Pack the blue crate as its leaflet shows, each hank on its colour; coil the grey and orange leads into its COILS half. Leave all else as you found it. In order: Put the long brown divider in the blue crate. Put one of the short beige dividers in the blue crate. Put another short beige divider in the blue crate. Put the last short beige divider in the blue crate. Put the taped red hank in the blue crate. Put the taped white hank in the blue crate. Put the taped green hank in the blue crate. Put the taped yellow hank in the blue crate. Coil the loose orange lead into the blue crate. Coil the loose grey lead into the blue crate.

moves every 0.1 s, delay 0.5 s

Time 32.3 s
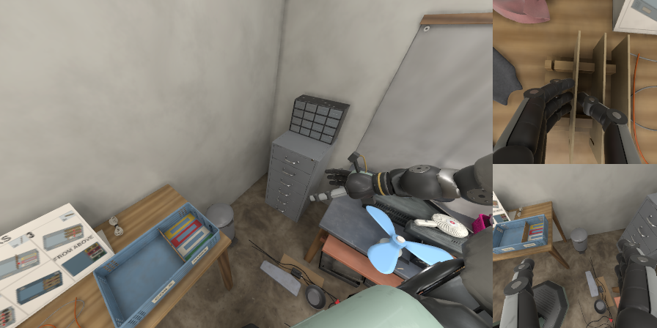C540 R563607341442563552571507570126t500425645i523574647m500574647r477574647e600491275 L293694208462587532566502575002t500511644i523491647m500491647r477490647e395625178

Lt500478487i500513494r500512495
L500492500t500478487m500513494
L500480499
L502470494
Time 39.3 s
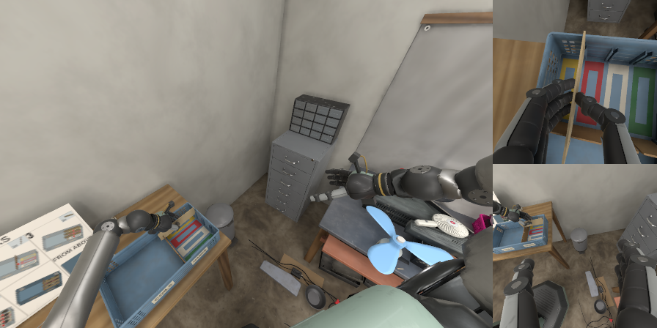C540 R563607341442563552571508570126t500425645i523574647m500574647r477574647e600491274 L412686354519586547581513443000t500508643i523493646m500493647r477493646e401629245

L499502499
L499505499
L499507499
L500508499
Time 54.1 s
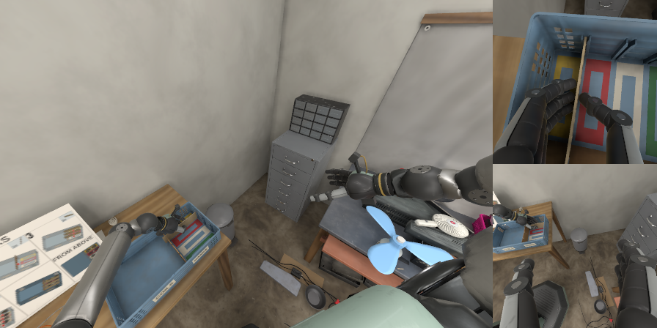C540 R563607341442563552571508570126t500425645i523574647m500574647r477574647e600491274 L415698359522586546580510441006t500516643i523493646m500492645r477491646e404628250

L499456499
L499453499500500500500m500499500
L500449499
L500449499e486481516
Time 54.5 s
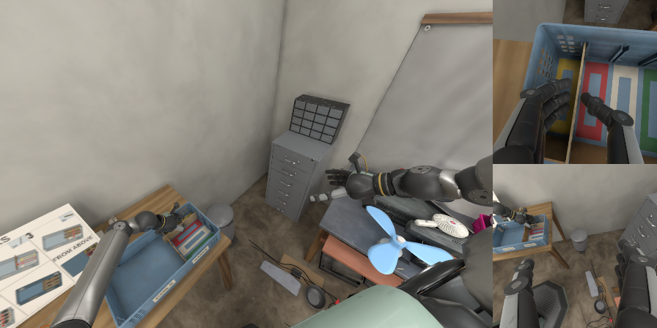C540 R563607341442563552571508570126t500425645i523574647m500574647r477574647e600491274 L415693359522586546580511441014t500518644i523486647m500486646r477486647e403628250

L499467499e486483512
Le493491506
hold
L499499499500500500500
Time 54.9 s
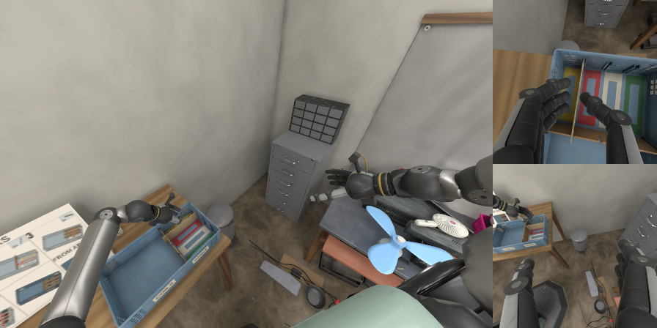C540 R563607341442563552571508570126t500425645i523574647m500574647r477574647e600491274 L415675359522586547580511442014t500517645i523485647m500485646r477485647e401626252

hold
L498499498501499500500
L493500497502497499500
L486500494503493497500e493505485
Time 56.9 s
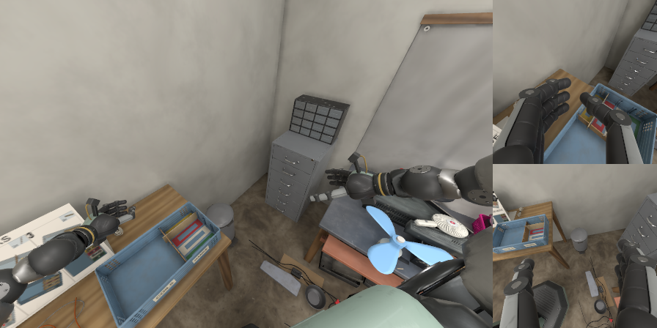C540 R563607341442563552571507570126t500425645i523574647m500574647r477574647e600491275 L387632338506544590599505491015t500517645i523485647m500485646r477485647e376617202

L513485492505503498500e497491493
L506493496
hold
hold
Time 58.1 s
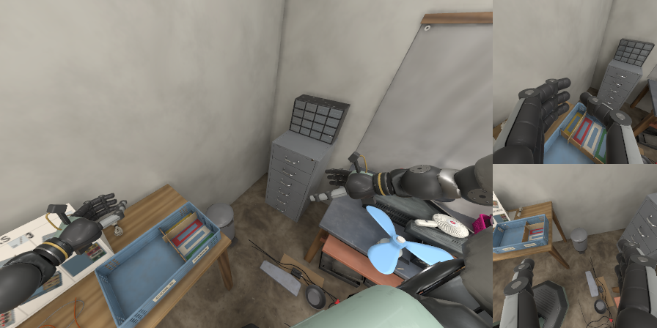C540 R563607341442563552571508570126t500425645i523574647m500574647r477574647e600491275 L395609325515525596599499485015t500517645i523484647m500485646r477485647e367597183

L446502472490490499500e502494493
L449504471491490499500e501492493
L451505469491490499500
L455507469490490500500
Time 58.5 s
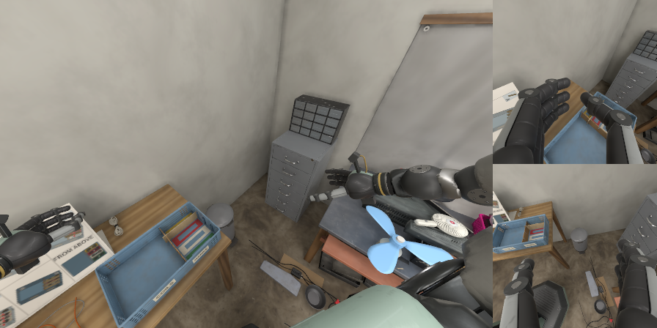C540 R563607341442563552571507570126t500425645i523574647m500574647r477574647e600491275 L370608314502537593600497499015t500518645i523484647m500485646r477485647e369591173

L459509469490491500500
L461512469490491499500
L463514467491490499500e502504500
L466516465492490499500
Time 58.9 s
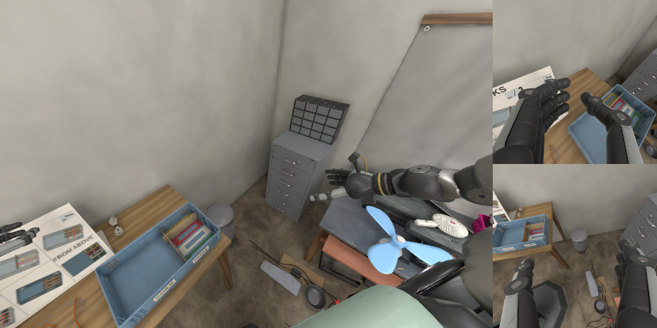C540 R563607341442563552571507570126t500425645i523574647m500574647r477574647e600491275 L347610302490549586599496513015t500518645i523484647m500485646r477485647e371589168

L468519462493491498500
L470523459494491497500
L473526458495491497500e511515495
L477529457494491497500e512516495
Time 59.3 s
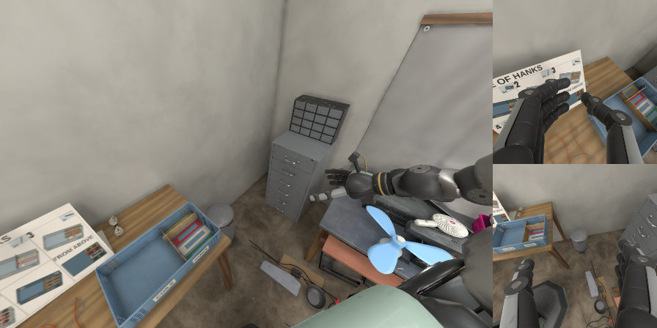C540 R563607341442563552571507570126t500425645i523574647m500574647r477574647e600491275 L328615289480561576596498527016t500518645i523484647m500485646r477485647e371587167

L481530457494491497500e512510492
L485533455494491497500e514507488
L489536453495491497500e515507487
L491537453495491497500e518516492
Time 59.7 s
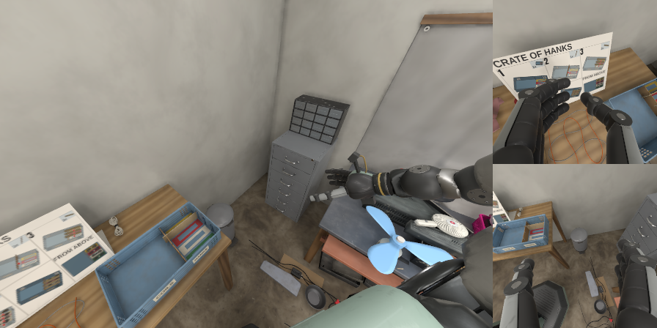C540 R563607341442563552571507570126t500425645i523574647m500574647r477574647e600491275 L313625272472569567592498540016t500518645i523484647m500485646r477485647e374590165

L492540451495491497500e519520495
L494539454495492497500
L494540452494491497500
L494540452494491497500
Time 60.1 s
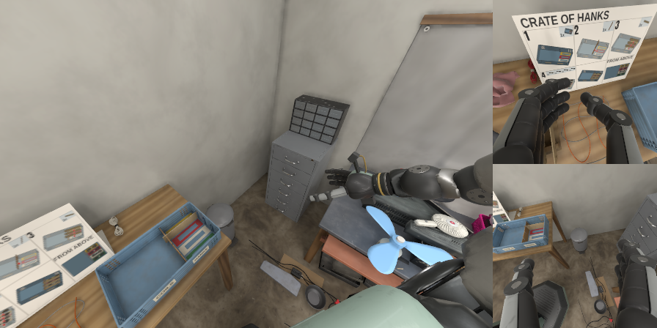C540 R563607341442563552571507570126t500425645i523574647m500574647r477574647e600491275 L305639253467575557585498552016t500518645i523484647m500485646r477485647e380596161

L494540452495491497500
L493539453495491497500
L494537455495492497500
L497522473497495499500
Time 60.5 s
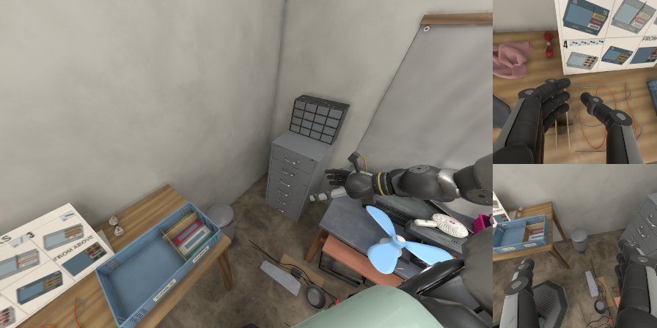C540 R563607341442563552571507570126t500425645i523574647m500574647r477574647e600491276 L301656232464581547578498563016t500518645i523484647m500485646r477485647e387602158

L499507491
hold
L501498500499500500500
hold
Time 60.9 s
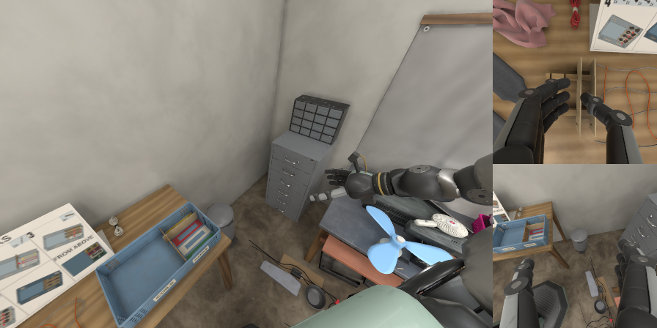C540 R563607341442563552571507570126t500425645i523574647m500574647r477574647e600491276 L297674211463586535569500573016t500518645i523484647m500485646r477485647e391604156

L502500502
L505506510e501502501
L508512518
L509515521499500501500
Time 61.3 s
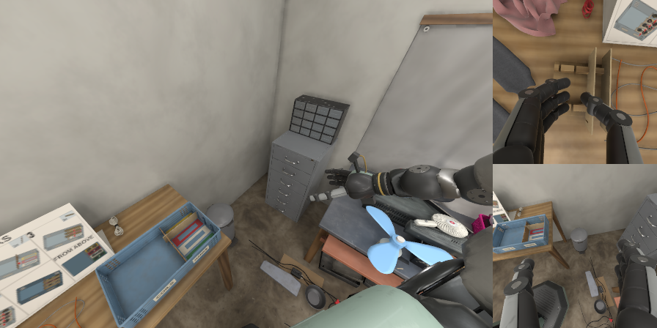C540 R563607341442563552571507570126t500425645i523574647m500574647r477574647e600491276 L296678207462587533566501575016t500518645i523484647m500485646r477485647e392605156

L510516520
L507513513
L504512506
L502513501
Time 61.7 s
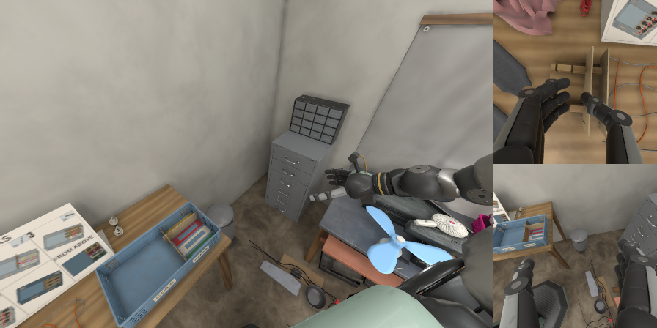C540 R563607341442563552571507570126t500425645i523574647m500574647r477574647e600491276 L297680209462587532566501575016t500518645i523484647m500485646r477485647e392605157

L501513499
L501513499
L501511500
L501507500
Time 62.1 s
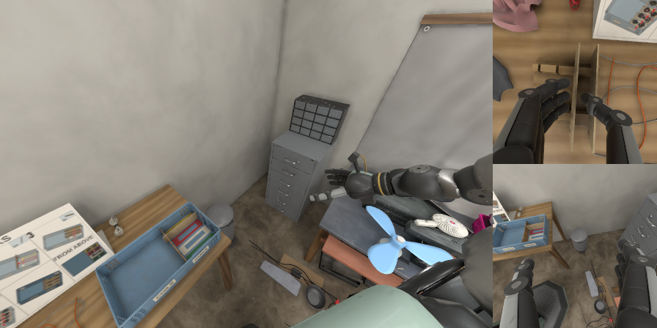C540 R563607341442563552571507570126t500425645i523574647m500574647r477574647e600491275 L300687216462587531566502575016t500518645i523484647m500485646r477485647e393609159

hold
hold
hold
hold
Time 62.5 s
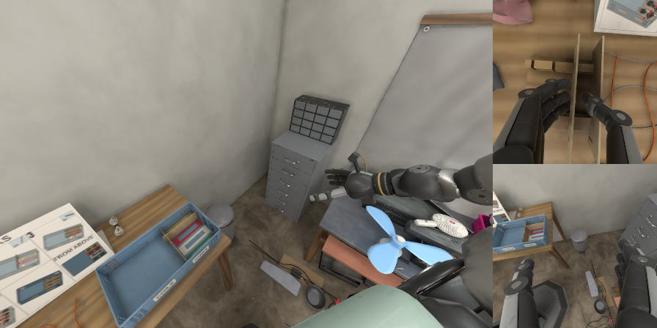C540 R563607341442563552571507570126t500425645i523574647m500574647r477574647e600491276 L300693217462587531566502575015t500518645i523484647m500485646r477485647e393612161

hold
Lt500502501
Li500501500r500501500
Lt500497501i500504500m500503501r500504500
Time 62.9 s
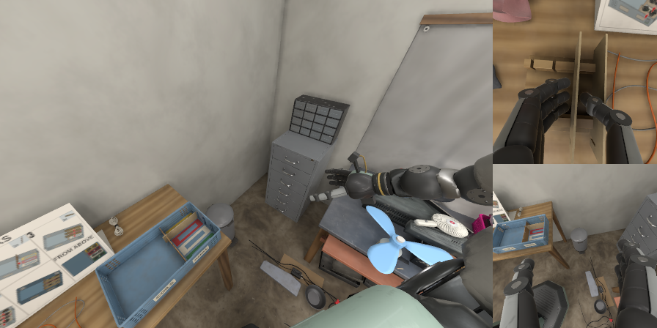C540 R563607341442563552571507570126t500425645i523574647m500574647r477574647e600491276 L300694217462587532566502575014t500517645i523484647m500485646r477485647e393612162

Lt500495500i500505500m500504500r500505500
Lt500495500i500505500m500505500r500505500
Lt500495500i500506500m500506500r500506500
Lt500495500i500506500m500505500r500506500
Lt500495500i500506500m500505500r500503500
Lt500495500m500505500r500500499
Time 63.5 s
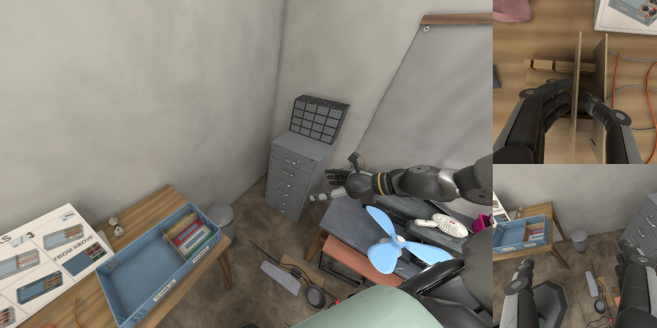C540 R563607341442563552571507570126t500425645i523574647m500574647r477574647e600491276 L300694217462587532566502575013t500516645i523486647m500485647r477486647e393612162

Lt500494497i500503498m500503498r500505498
Lt500485492i500508496m500508496r500510496
Lt500476485i500513493m500512493r500515493
L501494499t500476485i500514493m500513494
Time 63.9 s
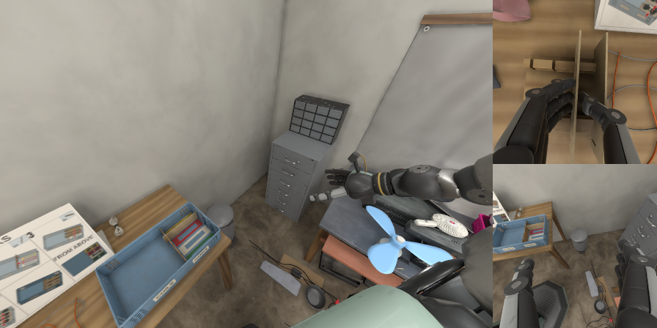C540 R563607341442563552571507570126t500425645i523574647m500574647r477574647e600491275 L301694217462587531566502575001t500511645i523492647m500491647r477492647e393612162

L501486499500501501500i500515493m500513494r500514494
L501486499
L501493499
hold
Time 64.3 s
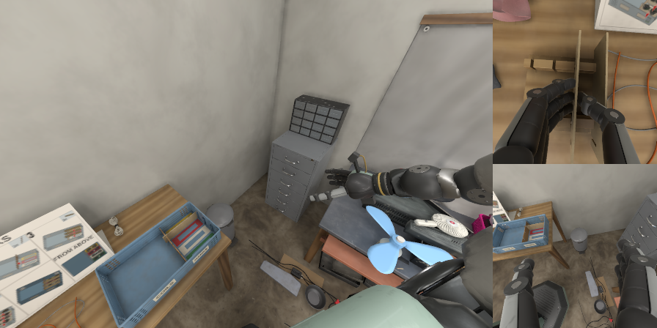C540 R563607341442563552571507570126t500425645i523574647m500574647r477574647e600491275 L301694217462587531566502575000t500509645i523493647m500493646r477493647e393612162

L500499500
hold
hold
hold
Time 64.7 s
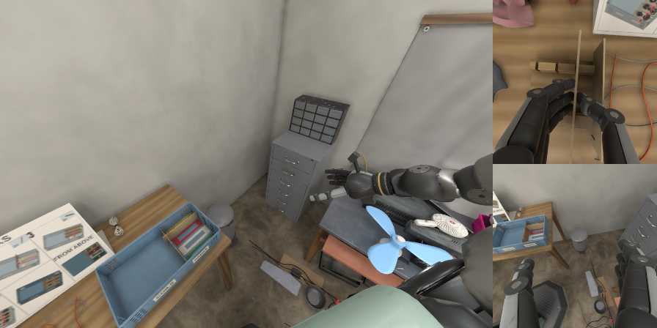C540 R563607341442563552571507570126t500425645i523574647m500574647r477574647e600491276 L301690216461587532567503574000t500508644i523493647m500493646r477493647e394611160

hold
L501499500
L502499501
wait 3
L501497498
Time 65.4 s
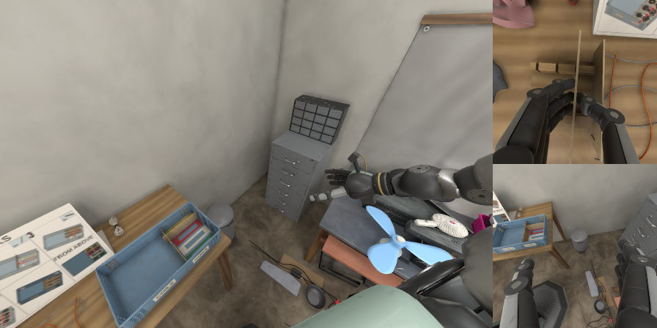C540 R563607341442563552571507570126t500425645i523574647m500574647r477574647e600491276 L301690216461587532567503574000t500508644i523493647m500493646r477494647e394611160

L502486495e501492492
L504473491
L507466488
L510466490501501500500e510497489
L512471507503505501500e509506498
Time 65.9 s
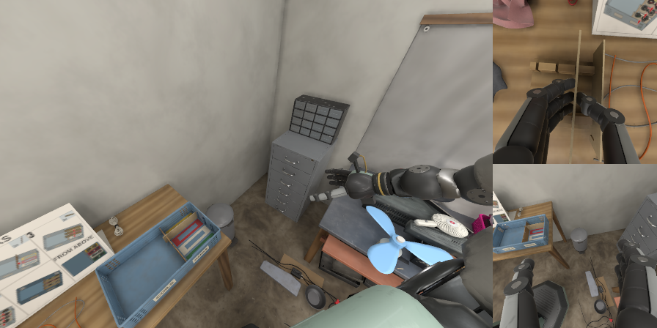C540 R563607341442563552571507570126t500425645i523574647m500574647r477574647e600491275 L301690217461587532567503574000t500508644i523493647m500493646r477493647e394611160

L513478527504509502500
L513484545505513502500
L514488556506514502500
L514489560507515503500
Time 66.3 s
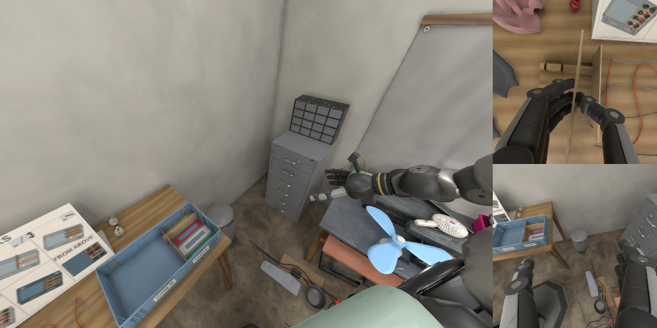C540 R563607341442563552571507570126t500425645i523574647m500574647r477574647e600491276 L302681214461587532567503574000t500508644i523493647m500493646r477493647e395607155

L515489561507515503500
L515489559506515503500
L516489559507515503500e485503519
L519490559507515503500e486503519
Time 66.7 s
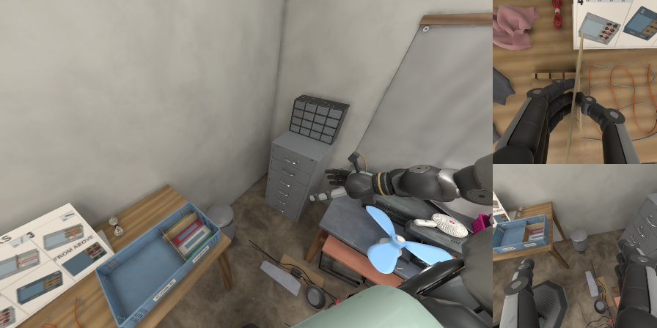C540 R563607341442563552571507570126t500425645i523574647m500574647r477574647e600491276 L308670224464584541576501565000t500508644i523493647m500493646r477493647e397610156

L521491556507514502500
L525493554507514502500
L529494553507515503500
L534495550507515503500t500478487i500516492r500515493
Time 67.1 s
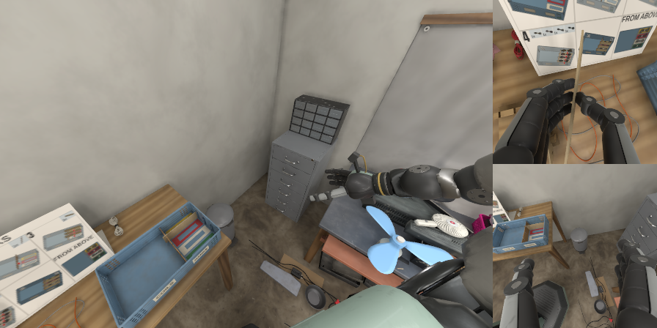C540 R563607341442563552571507570126t500425645i523574647m500574647r477574647e600491275 L314666250471578556588499547000t500508644i523493647m500493646r477493647e392613163

L536496546506514503500
L537498542502513503500
L538499539498513503500
L540500537495513504500e486498524
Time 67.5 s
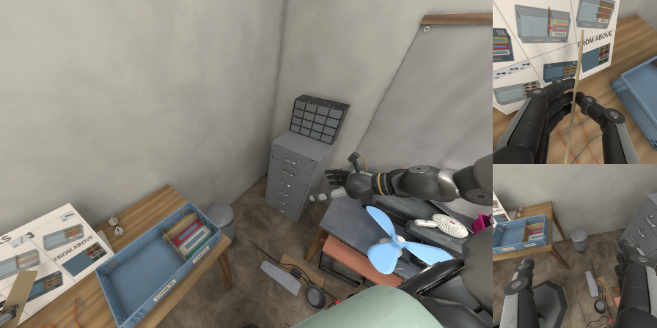C540 R563607341442563552571507570126t500425645i523574647m500574647r477574647e600491275 L324663276482571568596498527000t500508644i523493647m500493646r477493647e387615172

L543501535495512504500e487499526
L545502533495512503500
L549503532495512503500
L551503530495512504500
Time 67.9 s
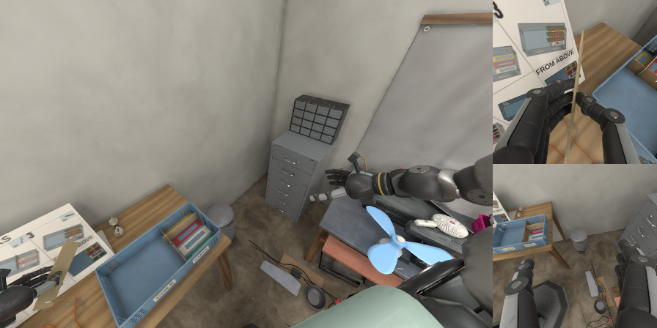C540 R563607341442563552571507570126t500425645i523574647m500574647r477574647e600491275 L339662297494566575600502506000t500508644i523493647m500493646r477493647e385619181

L553505528495512504500
L556506529495512503500
L556506528495512503500
L557506528495512504500e506506542
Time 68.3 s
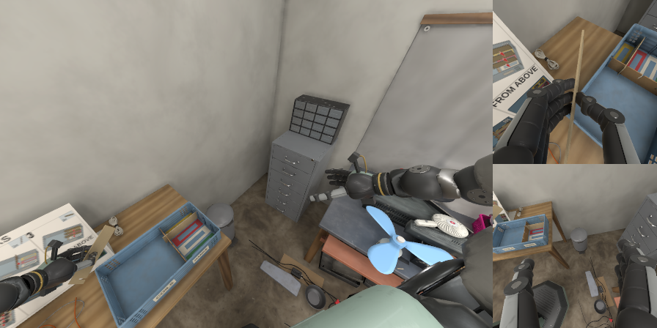C540 R563607341442563552571507570126t500425645i523574647m500574647r477574647e600491275 L358663312505571570599507487000t500508644i523493647m500493646r477493647e380619192

L556506527495512504500e508504543
L558506527495512503500
L558506527495512503500
L557506527495512504500
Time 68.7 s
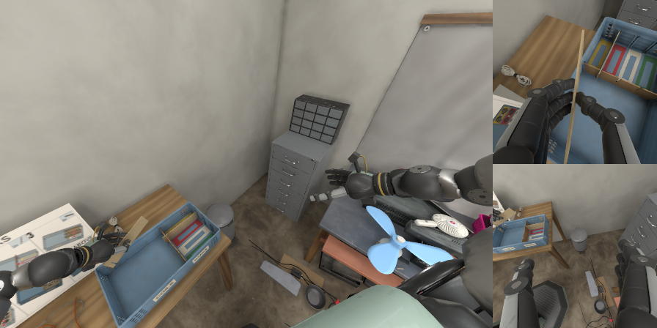C540 R563607341442563552571507570126t500425645i523574647m500574647r477574647e600491275 L381666325512577563595510469000t500508644i523493647m500493646r477493647e380622207

L552506525496511504500
L532503515497507502500
hold
L500499498
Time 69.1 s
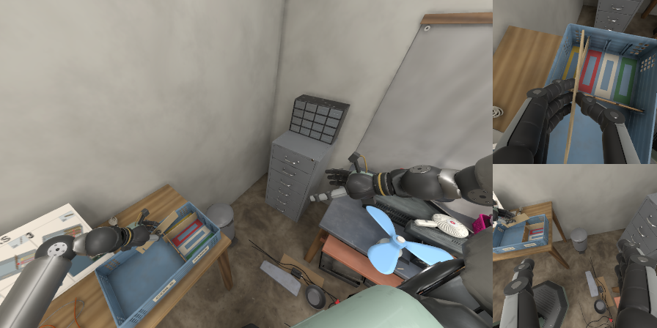C540 R563607341442563552571507570126t500425645i523574647m500574647r477574647e600491275 L406670337518582554587512452000t500508644i523493647m500493646r477493647e385625226

L498499497
hold
hold
hold
